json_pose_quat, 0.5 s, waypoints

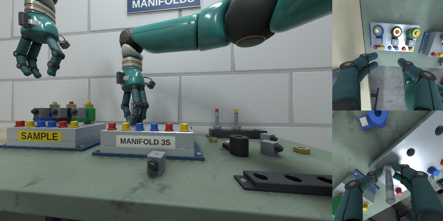R 505 144 77, -2 -1 -100, -61 -79 2, 20, tips 0 -20 145, 12 17 147, -12 18 147. L 463 397 217, 1 -1 -100, 0 -100 1, 44, tips 0 32 146, 12 -30 147, -12 -30 147. Base. Head 6 0. Camera 183 9 104, 99 10 0, 10 -99 0
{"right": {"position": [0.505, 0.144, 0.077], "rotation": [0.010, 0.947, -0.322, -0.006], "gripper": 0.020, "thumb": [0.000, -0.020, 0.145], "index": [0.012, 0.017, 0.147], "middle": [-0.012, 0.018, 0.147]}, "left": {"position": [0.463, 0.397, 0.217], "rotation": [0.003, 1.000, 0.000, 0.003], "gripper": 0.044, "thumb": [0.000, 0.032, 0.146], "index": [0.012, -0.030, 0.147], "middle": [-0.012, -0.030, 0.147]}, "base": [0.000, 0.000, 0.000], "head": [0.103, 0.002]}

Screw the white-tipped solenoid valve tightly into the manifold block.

{"right": {"position": [0.506, 0.143, 0.077], "rotation": [0.009, 0.871, -0.491, -0.011], "gripper": 0.005, "thumb": [0.000, -0.007, 0.140], "index": [0.012, 0.006, 0.143], "middle": [-0.012, 0.007, 0.143]}, "left": {"position": [0.463, 0.397, 0.218], "gripper": 0.045}, "head": [0.103, 0.000]}
